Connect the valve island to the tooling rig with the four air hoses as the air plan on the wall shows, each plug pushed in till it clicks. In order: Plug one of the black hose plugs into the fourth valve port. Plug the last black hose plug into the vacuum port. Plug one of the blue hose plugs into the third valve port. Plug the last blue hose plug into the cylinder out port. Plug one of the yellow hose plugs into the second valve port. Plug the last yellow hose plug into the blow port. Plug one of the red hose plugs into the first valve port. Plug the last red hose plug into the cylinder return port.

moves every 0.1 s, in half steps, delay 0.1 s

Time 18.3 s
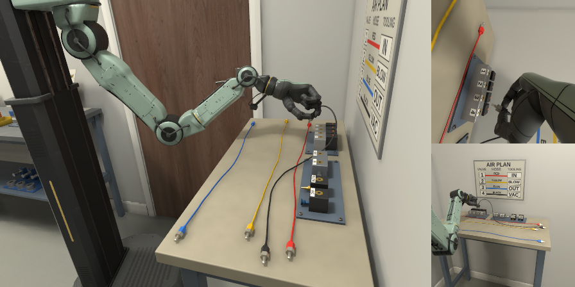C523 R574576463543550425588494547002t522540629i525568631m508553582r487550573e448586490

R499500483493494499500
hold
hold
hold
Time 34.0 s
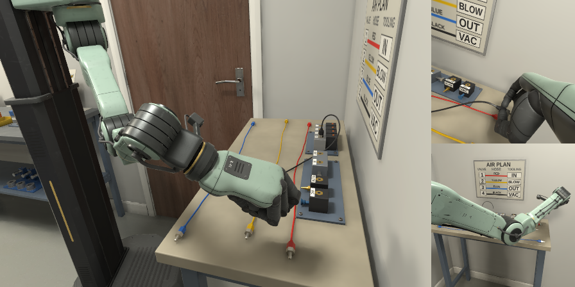C523 R519579355535590528587480455000t523542629i525569631m508554576r487551568e432563419

R518468516530536468500
R519472518530534468500
R519478520533534471500
R520482522533536475500
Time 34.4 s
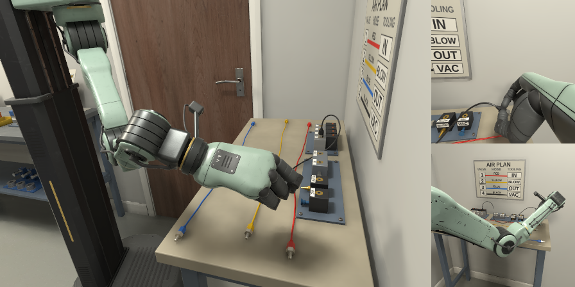C523 R525571359562571534566477429000t523542629i525569631m508554576r487551568e428573427

R523486523533540480500
R525488524532542482500
R526490526529542481500
R529492527525542481500
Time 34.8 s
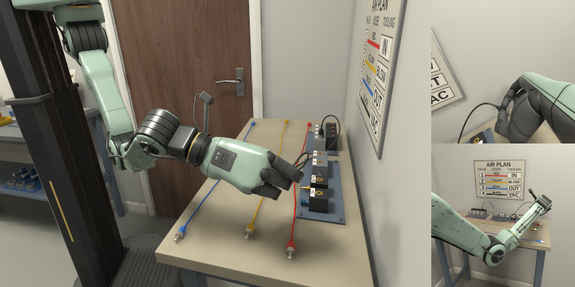C523 R531568364581553526537489408000t523542629i525569631m508554576r487551568e427582439

R531494526519542483500
R531496528515542483500
R533500527511540485500
R533504527507536486500
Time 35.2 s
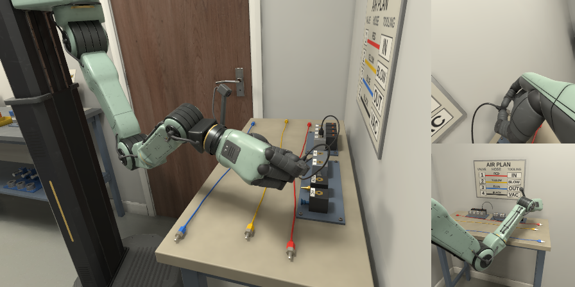C523 R538566368592540505506498400000t523542629i525569631m508554576r487551568e429588451

R533506527503532486500
R534506525501530487500
R534512523498528486500
R531516522496526484500
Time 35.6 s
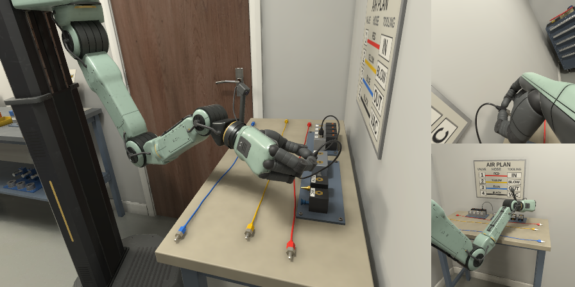C523 R545567373594529484483500401000t523542629i525569631m508554576r487551568e432590460

R531518522498524486500
R529522522496522486500
R526534521495522487500
R523544518495520487500
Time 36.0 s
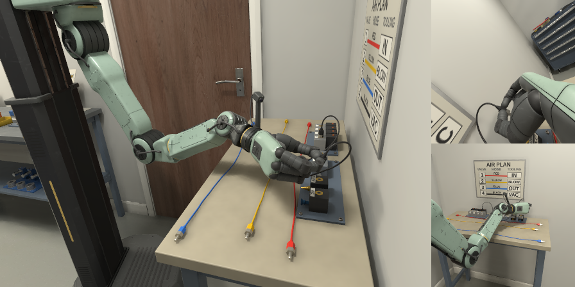C523 R551573377592519467466500406000t523542629i525569631m508554576r487551568e436590466

R514540513496512491500
R503536507500506496500
R499524503
R500508500500502500500
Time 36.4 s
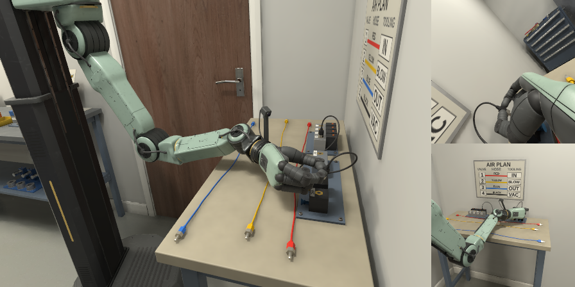C523 R553580379591514461460500408000t523542629i525569631m508554576r487551568e437590468

R500500500
R500500500500500500500
hold
R501512497
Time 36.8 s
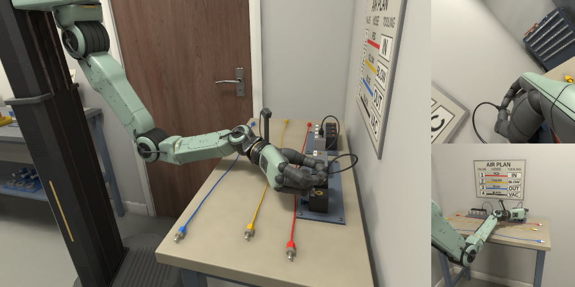C523 R553580379591514460460500408000t523542629i525569631m508554576r487551568e437590468

R502524495
R502522495
R500516500
R501512502
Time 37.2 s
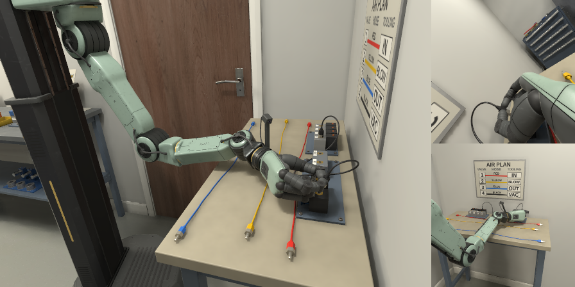C523 R553584378591514460460500408000t523542629i525569631m508554576r487551567e437590468

R502510499
R500508500
R500506500
R500508500
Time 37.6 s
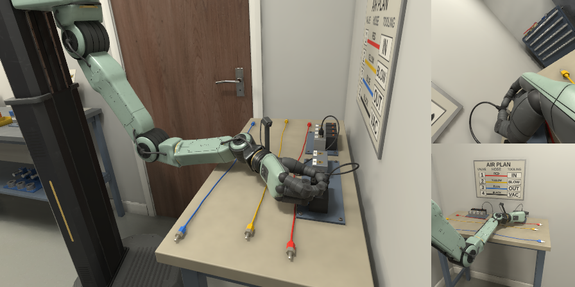C523 R553586378591514460460500408000t523542629i525569631m508554576r487551567e437590468

R498510501
R494510502
R493512503
hold
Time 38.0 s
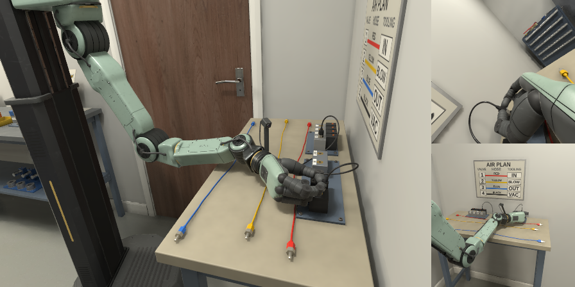C523 R553587379591514461460500408000t524542629i525568631m508554576r487551567e436590468

hold
hold
R490516507498500505500
R484520509497500508500
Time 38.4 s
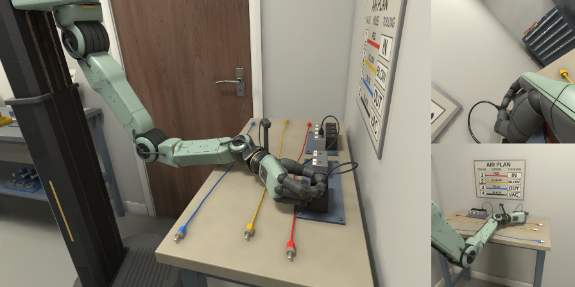C523 R552587379591514461460499408000t524542629i525568631m508554576r487551567e436591468

R485524506497500508500
R493524503496498506500
R496526500498500505500
R494530500
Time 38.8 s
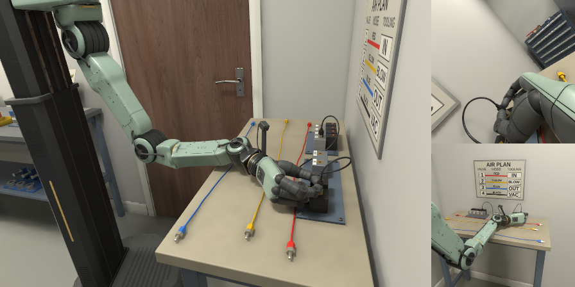C523 R551589380590516461461494408000t525542629i525569631m508554576r487551567e434591469

R496530502
R496530502
R496532502502500504500
hold
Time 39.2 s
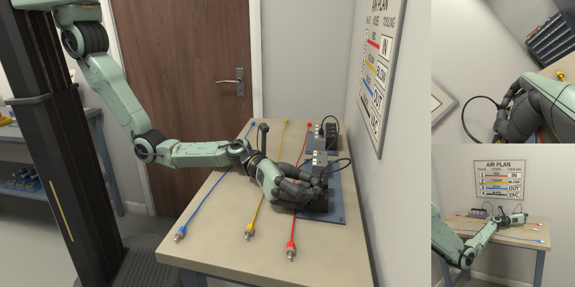C523 R551590380591516461461494408000t526542629i525569631m508554576r487552567e434591469

hold
R496530502
R496522502504500500500
R496512502507502497500
R496504502507502495500
